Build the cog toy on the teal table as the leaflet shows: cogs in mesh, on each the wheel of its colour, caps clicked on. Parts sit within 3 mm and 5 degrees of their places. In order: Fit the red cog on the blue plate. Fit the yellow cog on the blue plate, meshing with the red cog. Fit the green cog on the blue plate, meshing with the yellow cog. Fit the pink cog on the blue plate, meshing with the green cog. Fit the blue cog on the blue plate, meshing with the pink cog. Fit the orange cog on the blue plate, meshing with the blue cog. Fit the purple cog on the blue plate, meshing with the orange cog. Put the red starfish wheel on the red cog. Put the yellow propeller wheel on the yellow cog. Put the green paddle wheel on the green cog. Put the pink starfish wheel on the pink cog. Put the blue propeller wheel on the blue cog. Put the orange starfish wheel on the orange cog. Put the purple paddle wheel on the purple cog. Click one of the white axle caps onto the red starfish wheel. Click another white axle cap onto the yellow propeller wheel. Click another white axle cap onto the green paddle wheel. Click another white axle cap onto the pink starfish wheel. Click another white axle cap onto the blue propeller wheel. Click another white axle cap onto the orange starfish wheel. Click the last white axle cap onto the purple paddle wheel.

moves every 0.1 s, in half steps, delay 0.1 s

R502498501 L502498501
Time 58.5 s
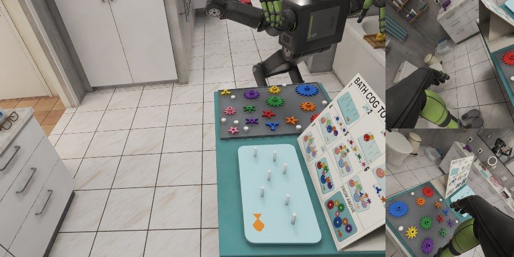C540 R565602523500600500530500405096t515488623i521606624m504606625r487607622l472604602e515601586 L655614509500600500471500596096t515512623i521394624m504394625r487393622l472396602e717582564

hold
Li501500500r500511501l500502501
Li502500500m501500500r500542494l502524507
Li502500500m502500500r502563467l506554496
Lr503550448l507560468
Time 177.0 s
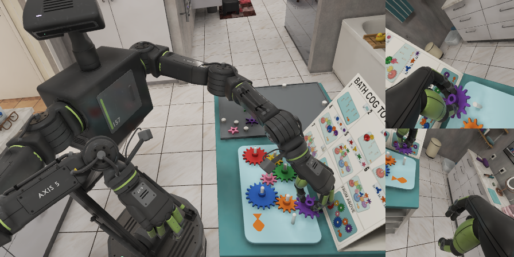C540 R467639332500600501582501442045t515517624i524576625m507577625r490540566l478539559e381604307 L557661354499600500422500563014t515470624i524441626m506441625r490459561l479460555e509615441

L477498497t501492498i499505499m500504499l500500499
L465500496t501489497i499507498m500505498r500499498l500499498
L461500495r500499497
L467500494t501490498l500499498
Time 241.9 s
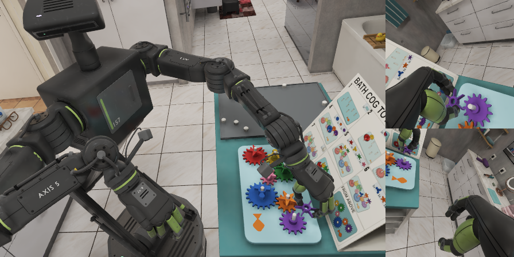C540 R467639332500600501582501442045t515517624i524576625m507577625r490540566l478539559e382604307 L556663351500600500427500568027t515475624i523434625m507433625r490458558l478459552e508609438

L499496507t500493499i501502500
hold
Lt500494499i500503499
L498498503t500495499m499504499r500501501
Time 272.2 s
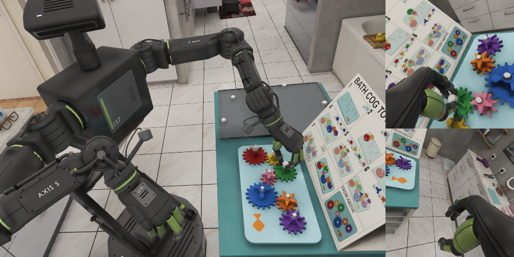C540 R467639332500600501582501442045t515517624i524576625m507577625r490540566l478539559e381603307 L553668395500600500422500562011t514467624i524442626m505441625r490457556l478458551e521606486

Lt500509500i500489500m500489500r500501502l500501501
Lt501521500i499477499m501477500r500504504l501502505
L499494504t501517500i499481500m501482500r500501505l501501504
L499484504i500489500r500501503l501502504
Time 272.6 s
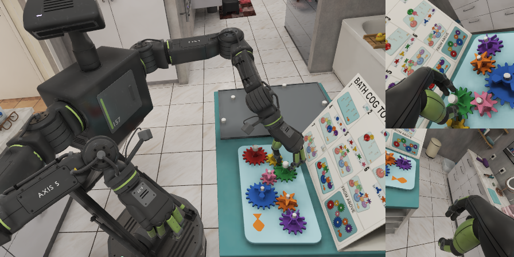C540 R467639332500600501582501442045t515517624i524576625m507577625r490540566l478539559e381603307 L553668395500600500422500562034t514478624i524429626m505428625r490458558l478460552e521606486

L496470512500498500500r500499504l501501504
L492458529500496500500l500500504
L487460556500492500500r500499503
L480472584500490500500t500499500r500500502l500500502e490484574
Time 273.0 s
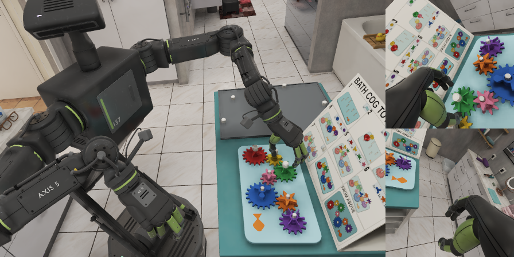C540 R467640332500600501582501442045t515517624i524576625m507577625r490540566l478539559e381603307 L552662398500600500421500561056t515489624i524418626m506418625r490459563l479461558e521603489

L476490601500488500500e483488589
L474504607499486502500r500501501
L474512607500486503500r500501501
L475512605502486501500
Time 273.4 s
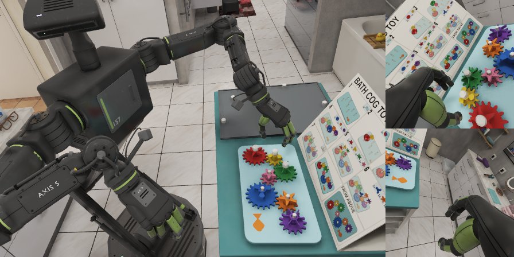C540 R467640332500600501582501442045t515517624i524576625m507577625r490540566l478539559e381604307 L547659417501600499416501554055t515488624i524418626m506418625r490459565l478461560e517601507

L474512604502486501500
L474514607502486501500
L475514605500486500500
L474514604500486500500
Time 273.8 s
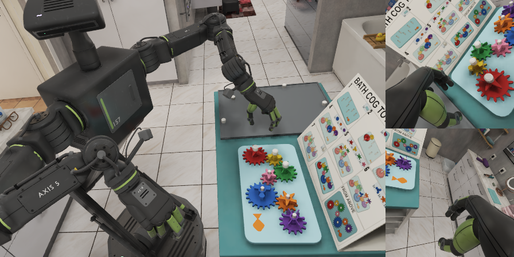C540 R467639332500600501582501442045t515517624i524576625m507577625r490540566l478539559e381604307 L541662440500600500410501544055t515488624i524418626m506418625r490460566l478461560e508605527

L474514604502486501500
L474512604502486501500
L474512604502486501500
L474512604502486501500
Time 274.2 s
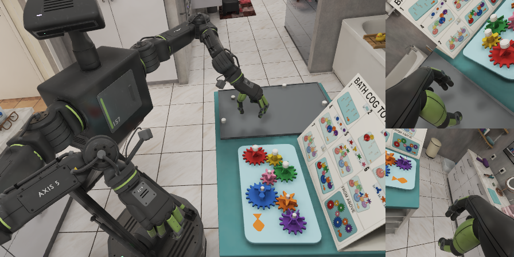C540 R467639332500600501582501442045t515517624i524576625m507577625r490540566l478539559e381604307 L536666463501600500406501534055t515488624i524418626m506418625r490460566l478461560e491608545

L474512604500486500500
L474512604500486500500e388514549
L474514604500486500500e385514539
L476512601500486500500e384516531
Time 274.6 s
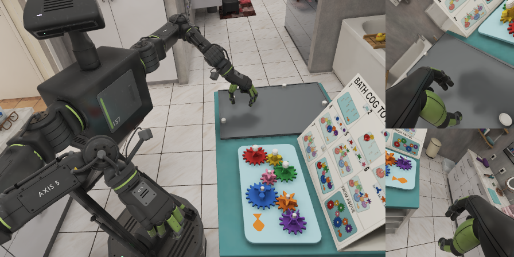C540 R467639333500600501582501442045t515517624i524576625m507577625r490540566l478539559e381604307 L530669485500600500403500524055t515488624i524418626m506418625r490460566l478461560e468611558

L478512592502488501500
L482514578502488501500
L487516558
L493512535500496500500
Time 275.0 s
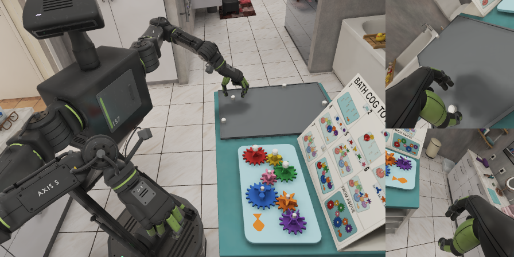C540 R467639333500600501582501442045t515517624i524576625m507577625r490540566l478539559e381603307 L525672505500600500401500515055t515488624i524418626m506418625r490460566l478461560e446613562

L495508516
L498504506500498500500
hold
hold
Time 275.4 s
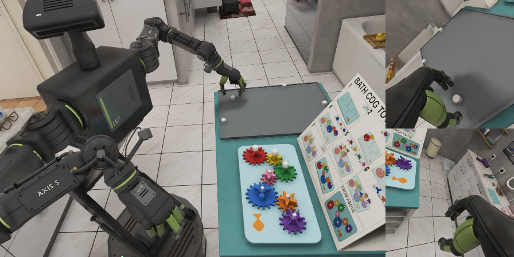C540 R467639333500600501582501442045t515517624i524576625m507577625r490540566l478539559e381603307 L523674510500600500401500513055t515488624i524418626m506418625r490460566l478461560e441612562

hold
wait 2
L501498496
L502498494
hold
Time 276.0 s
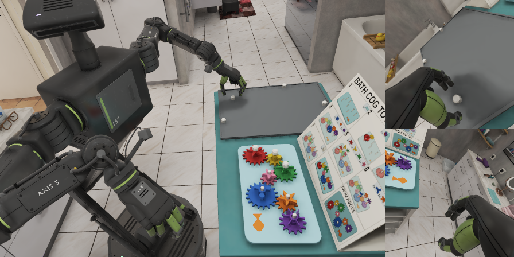C540 R467639333500600501582501442045t515517624i524576625m507577625r490540566l478539559e381603307 L524674510500600500401500512055t515488624i524418626m506418625r490460566l478461560e442612562

hold
L500500500
L500502500t500494500i500506500m500506500
L499514502t500488500i500512500m500512500
L499526502t500488500i500512500m500512500
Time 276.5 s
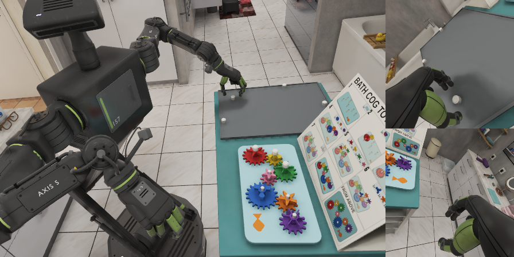C540 R467639333500600501582501442045t515517624i524576625m507577625r490540566l478539559e381603307 L524674510500600500401500512052t515487624i524419626m506419625r490460566l478461560e442612562

L500522500t500490500i500513500m500512500
L501510498t500491500i500513500m500512500
Lt500490500i500507499m500510500
L498500499t500494500i500505499m500505500
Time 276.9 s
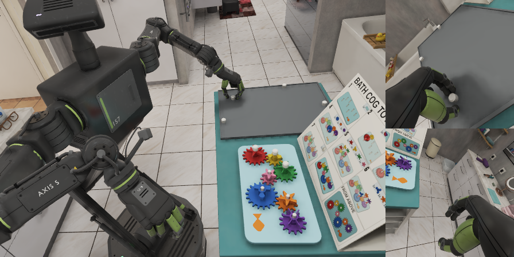C540 R467639333500600501582501442045t515517624i524576625m507577625r490540566l478539559e381603307 L524679510500600500401500512022t515473624i524436626m506436625r490460566l478461560e443613562

Lt500497500m500502500
L500498497t501498499i499503500m500502499
L500496490t501492497i499505499m500505498r500500498l501499498
L503494480500502500500t502486495i498507498m500507497r500500497
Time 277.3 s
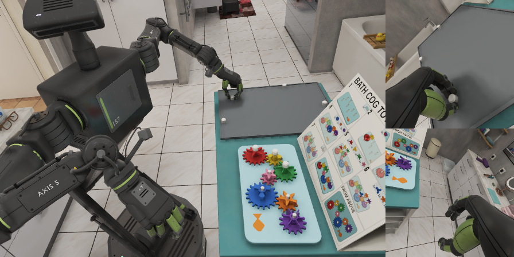C540 R467639333500600501582501442045t515517624i524576625m507577625r490540566l478539559e381603307 L524679510500600500401500512014t515469625i524440625m506440626r490460566l478461560e443613562

L507492459500506500500t501490497i499505498m500504498r500500497l501500497
L508488438500508500500r500500497l501500497e552508495
L512482417500510500500t500492498r500500497e580504486
L514478404500512500500r500500497l500500498e600498477
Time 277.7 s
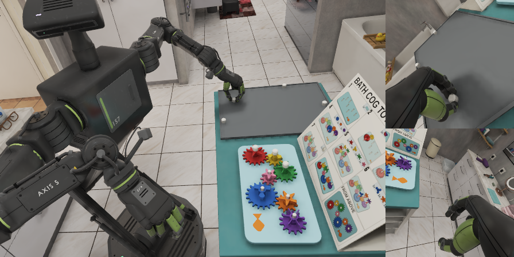C540 R467639333500600501582500442045t515517624i524576625m507577625r490540566l478539559e381603307 L525677502500600500401500516011t515467624i524440625m506441625r490460562l479461557e450613562

L515480397500512500500r500500497l500500498
L515478394500512500500
L513478393500512500500r500499497l500499498
L513478396500512500500
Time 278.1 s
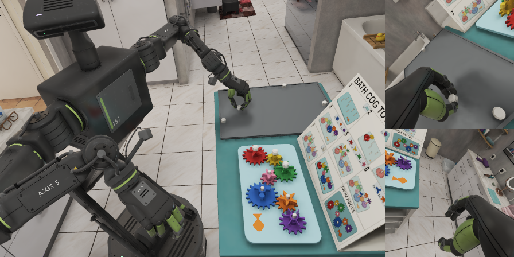C540 R467639333500600501582501442045t515517624i524576625m507577625r490540566l478539559e381603307 L528673480500600500403500525012t515468624i524441625m506441625r490460559l479460554e474611556

L513478396500514500500
L512478395500514500500r500499499l500499498
L512478395500512500500e587470413
L513478396498512499500
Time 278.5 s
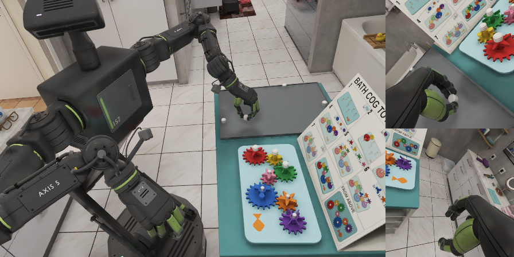C540 R467639333500600501582501442045t515517624i524576625m507577625r490540566l478539559e382603307 L532669457500600500406500534012t515468624i524441625m506441625r490459557l478459552e496607541

L515476397498512499500r499499499
L512476397500512500500
L512476397500512500500
L512478397498514499500e537476405
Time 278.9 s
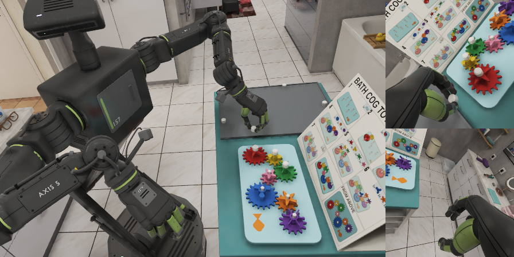C540 R467639332500600501582501442045t515517624i524576625m507577625r490540566l478539559e382603307 L536664434500600500409500542012t515468624i524441625m506441625r490458556l478459551e511601521

L512478397498514499500e530482407
L512478397498512499500t501491497m500504498r500499500e524486409
L513482400498512499500t501489497i499506498m500505498
L514484402498512499500t501487496m499506498
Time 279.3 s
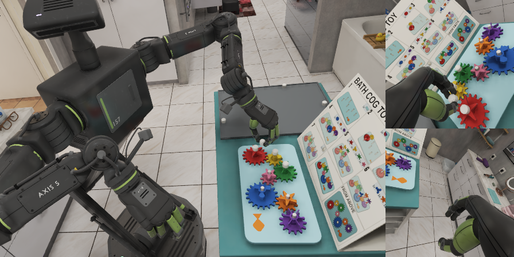C540 R467640332500600501582501442045t515517624i524576625m507577625r490540566l478539559e381603307 L539660412499600500414499551012t515468624i524441625m506441625r490457556l478459551e519597500

L511496415498510499500i499507498
L508508435498508499500t501486496i498508498m500507498
L504516462m500507497
L501516486498502499500t501489497i499507498m500506498
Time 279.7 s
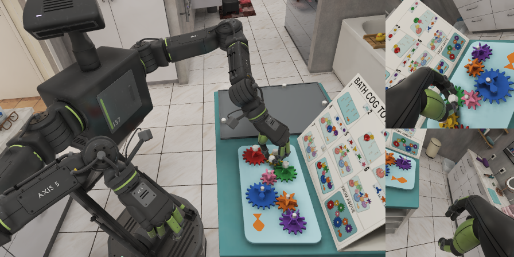C540 R467640332500600501582501442045t515517624i524576625m507577625r490540566l478539559e381603307 L542659393500600500418500557011t515467624i524441625m506441625r490457556l478459551e521598483

L500510500t501490497i499506498m500505498
Lt501491497
hold
hold
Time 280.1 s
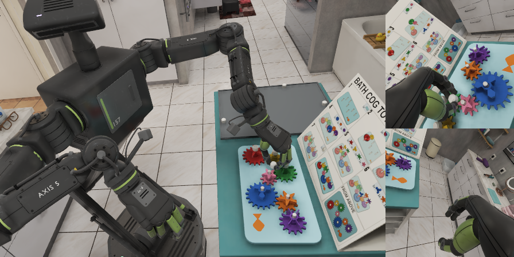C540 R467639332500600501582501442045t515517624i524576625m507577625r490540566l478539559e381603307 L542662391500600500419500558011t515468624i524441626m506442625r490457556l478459551e521600481

hold
hold
L498498506
hold
hold
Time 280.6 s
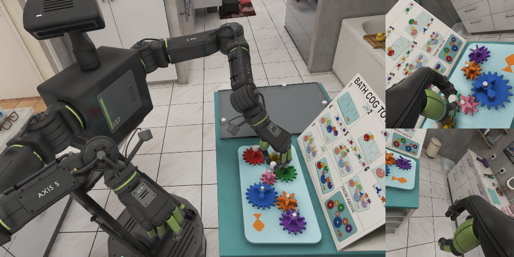C540 R467639332500600501582501442045t515517624i524576625m507577625r490540566l478539559e381603307 L542662391500600500419500558011t515468624i524441625m506442625r490457556l478459551e521600481

hold
L494498501
L490500500
L487506497e499494492
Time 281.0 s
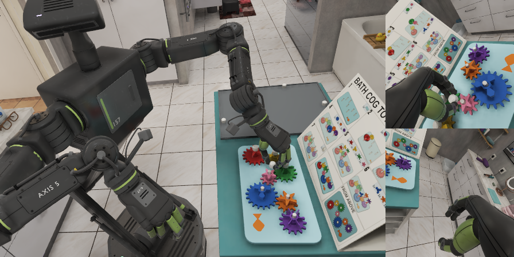C540 R467639332500600501582501442045t515517624i524576625m507577625r490540566l478539559e381603307 L541662391500600500419500558011t515468624i524441625m506442625r490457556l478459551e521600482

L487512497e500502487
L493514499e501506493
L496516502
L499516502
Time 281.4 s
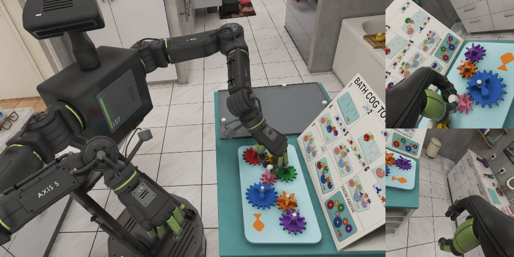C540 R467639332500600501582501442045t515517624i524576625m507577625r490540566l478539559e381603307 L540665390500600500419500558011t515468624i524441625m506442625r490457556l478459551e521600480

L499514502
L499508504
L499502504
hold
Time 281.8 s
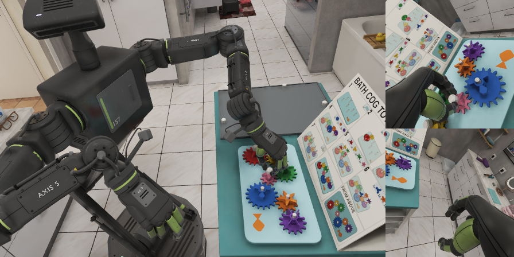C540 R467640332500600501582501442045t515517624i524576625m507577625r490540566l478539559e381603307 L539667390500600500419500558011t515468624i524441625m506442625r490457556l478459551e521601480

hold
Lt502484495i499508497m499508496l500500501
Lt503478492i498512495m499511494
L500502503t503477492
L500508503l501500500
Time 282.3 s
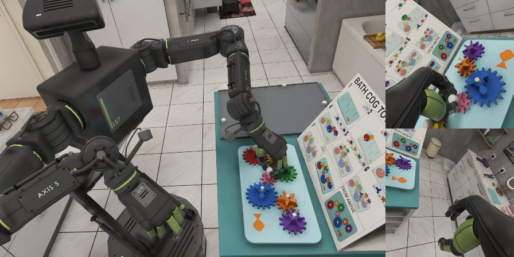C540 R467639332500600501582501442045t515517624i524576625m507577625r490540566l478539559e381603307 L539668390500600500419500558010t515467624i524442625m506442625r490457556l478459551e521602480

L499512502t503475490i497512495m500511495
L500516503t504471488i497513495m499512495
L499516504502500501500t504469486i497515494m499513494
L499514504t505467485i497516493m499514493
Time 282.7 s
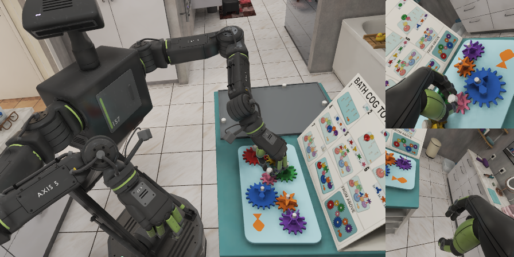C540 R467639332500600501582501442045t515517624i524576625m507577625r490540566l478539559e381603307 L539668390501600499419501558009t514467624i524443625m506443624r490457556l478458551e521602480

L500506503
L500494503i496514494
L500488503
Lt504471488i496512495m500513494
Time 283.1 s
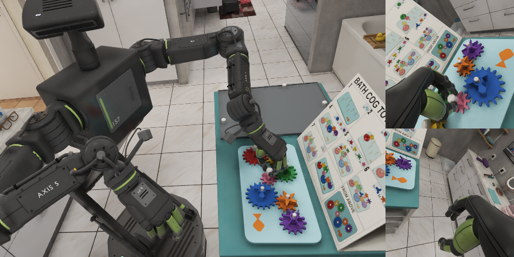C540 R467640332500600501582501442045t515517624i524576625m507577625r490540566l478539559e381603307 L539668390500600500419500558008t515467624i525444624m505443624r490457556l478458551e521602479

hold
Li496514495
Lt504473489i496513495m500512494
Lt502486495i498507497m500506497
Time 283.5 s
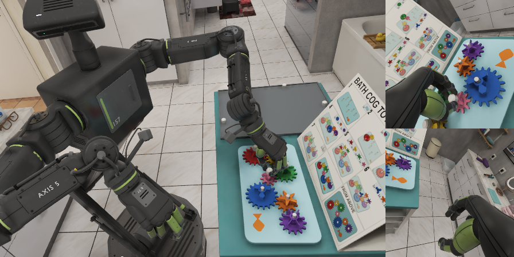C540 R467639332500600501582501442045t515517624i524576625m507577625r490540566l478539559e381603307 L539668390500600500419500558008t515466624i525443625m505443625r490457556l478458551e521602480

L500496503t499500500i500500499m500501500
Lt500502500i500498500m500498500
Lt500503500i500496500m500496500
Lt500507500i500491500m500490500r500501502l500501501
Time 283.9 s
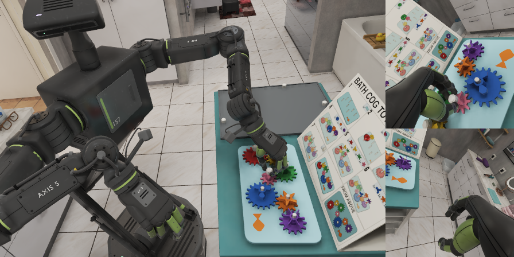C540 R467639332500600501582501442045t515517624i524576625m507577625r490540566l478539559e381603307 L539668390500600500419500558012t515469624i525441625m505442625r490457556l478458551e521602480

Lt500507500i499491500r500502505l500501504
L500494503t500504500i499494500m501494500r500501504l500501503
L500486503t501500500r500503504l501501505
L501472511t500499500r500502504l501501504
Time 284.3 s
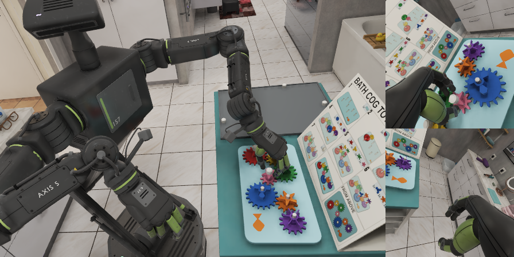C540 R467639332500600501582501442045t515517624i524576625m507577625r490540566l478539559e381603307 L540667390500600500419500558028t515476624i525432625m505432625r490458560l478460554e521602480

L506458528500498500500t500499500l501501504
L516458554500496500500r500500502l500500502e497476549
L526472579500494500500i499500500r500500502e495482575
L533488597500492500500l500500501e491496585
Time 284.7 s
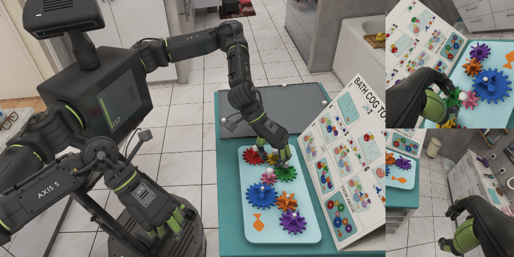C540 R467640332500600501582501442045t515517624i524576625m507577625r490540566l478539559e381603307 L541660396500600500418500557028t515475624i524432625m506432625r490460564l479461559e521598486

L535500604500492500500r500499501e486506591
L533508603500492500500e482508588
L535510601502492501500
L535508601502492501500
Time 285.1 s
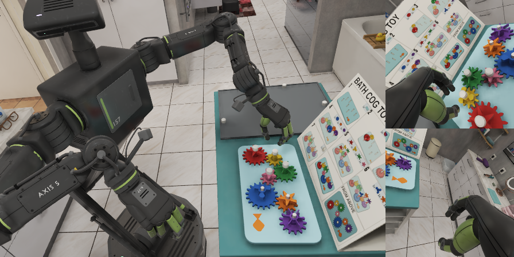C540 R467639332500600501582501442045t515517624i524576625m507577625r490540566l478539559e381603307 L548660417500600500414500552028t515475624i523432625m506432625r490460566l478461560e517598505

L533510603500492500500
L533510603500492500500
L533510603500492500500
L535510601500490500500e460510563
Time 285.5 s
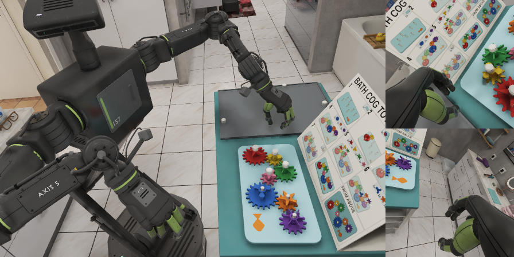C540 R467639332500600501582501442045t515517624i524576625m507577625r490540566l478539559e381603307 L556662439500600500412500547028t515475624i523432625m506432625r490460566l478461560e510602523

L535510601500490500500e461506553
L534508599500492500500
L533508600500492500500
L535508601500492500500
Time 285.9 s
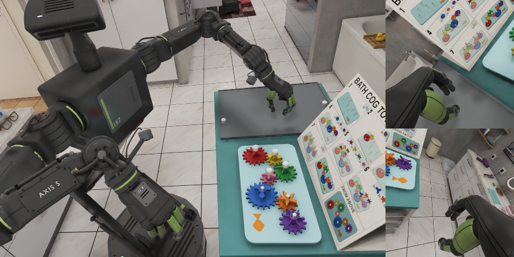C540 R467640332500600501582501442045t515517624i524576625m507577625r490540566l478539559e381604307 L563665461500600500409500541028t515475624i523432625m506432625r490460566l478461560e501604536

L535510601500492500500
L535510601500492500500
L532510602503490500500
L532510602501490498500e477502520
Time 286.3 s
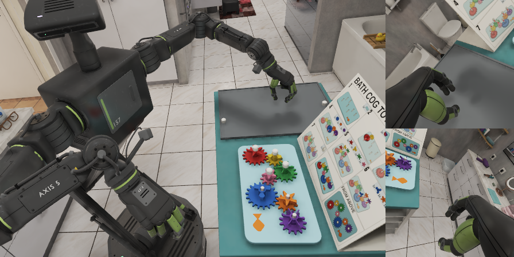C540 R467639333500600501582501442045t515517624i524576625m507577625r490540566l478539559e382604307 L571667483500600499406500535028t515475624i523432625m506432625r490460566l478461560e493607544

L533508600500492500500
L533508600500492500500
L533510600501492498500
L531508590501492498500
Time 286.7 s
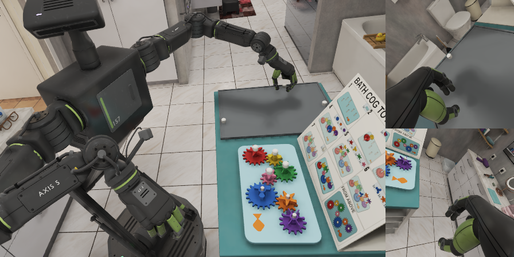C540 R467639333500600501582501442045t515517624i524576625m507577625r490540566l478539559e381603307 L578670505499600500404499529028t515475624i523432625m506432625r490460566l478461560e489608547

L524510575500494500500
L516510554500496500500
L510510533501496498500
L505506517
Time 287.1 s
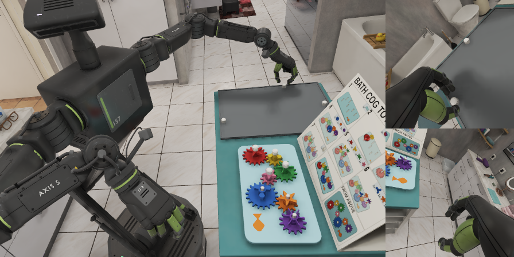C540 R467639333500600501582501442045t515517624i524576625m507577625r490540566l478539559e381603307 L583673522499600500403499525028t515475624i523432625m506432625r490460566l478461560e489609547

hold
hold
hold
hold
L497496498
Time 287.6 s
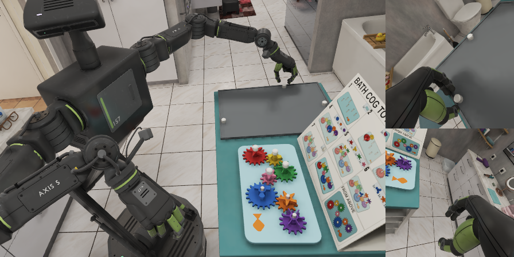C540 R467639333500600501582501442045t515517624i524576625m507577625r490540566l478539559e381603307 L584674524500600500403500524028t515475624i523432625m506432625r490460566l478461560e489609547

L497496495
L497496495
hold
hold
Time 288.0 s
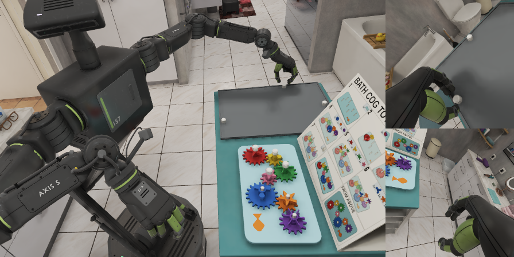C540 R467639333500600501582501442045t515517624i524576625m507577625r490540566l478539559e381603307 L584674523500600500403500524028t515475624i523432625m506432625r490460566l478461560e489609547

L496510499
L497524498
L498520499
L498510499
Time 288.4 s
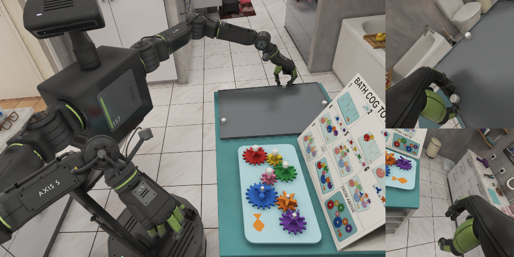C540 R467639333500600501582501442045t515517624i524576625m507577625r490540566l478539559e381603307 L584677523500600500403500524028t515475624i523432625m506432625r490460566l478461560e490609546

hold
hold
hold
L497498500t500490500i500510500m500510500
Lt500496500i500501500m500501500
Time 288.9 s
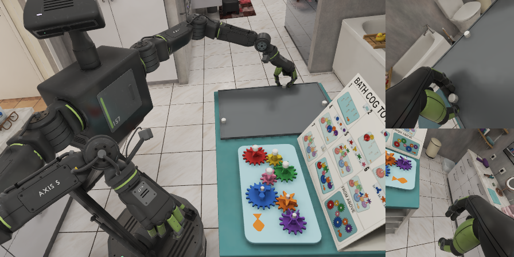C540 R467639333500600501582501442045t515517624i524576625m507577625r490540566l478539559e381603307 L584678523500600500403500524027t515474624i523432625m506432625r490460566l478461560e490609546

Lt500497500i500502500m500503500
Lt500496500i500504500m500504500
Lt501495499i500503500m500504499
L497498498t500497500i500503500m500504500
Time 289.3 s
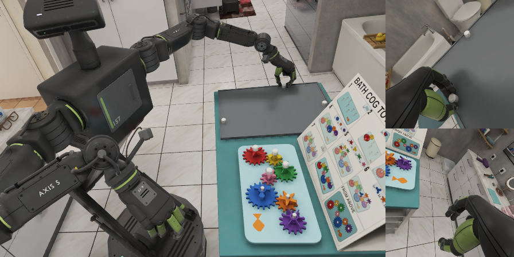C540 R467639333500600501582501442045t515517624i524576625m507577625r490540566l478539559e381603307 L584678523500600500403500524014t515468624i524438625m506439625r490460566l478461560e490609546

L495496491t500497499m500502499
L489492479500502500500t501491497i499505498m500504498r500500498l501500498
L484488459500504500500t501489497i499505498m500504498r500500497
L477486439500506500500r500500497l501500497
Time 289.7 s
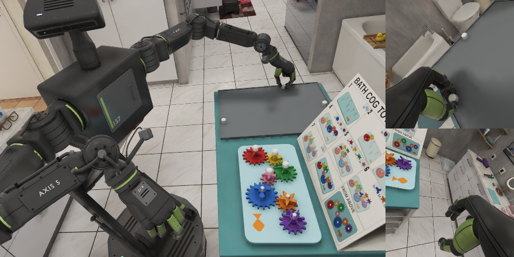C540 R467639333500600501582501442045t515517624i524576625m507577625r490540566l478539559e381603307 L583678520500600500403500524012t515466624i523439625m506440625r490460565l479461559e490609546

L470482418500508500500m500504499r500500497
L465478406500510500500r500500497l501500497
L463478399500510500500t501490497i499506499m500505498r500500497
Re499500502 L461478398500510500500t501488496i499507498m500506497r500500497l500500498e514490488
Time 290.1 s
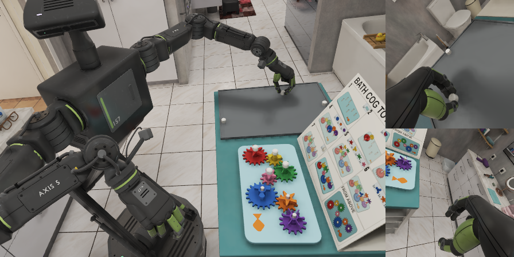C540 R467639333500600501582501442045t515517624i524576625m507577625r490540566l478539559e381603307 L577674502500600500405500531012t515466624i523439625m506440625r490460561l479461555e489609547

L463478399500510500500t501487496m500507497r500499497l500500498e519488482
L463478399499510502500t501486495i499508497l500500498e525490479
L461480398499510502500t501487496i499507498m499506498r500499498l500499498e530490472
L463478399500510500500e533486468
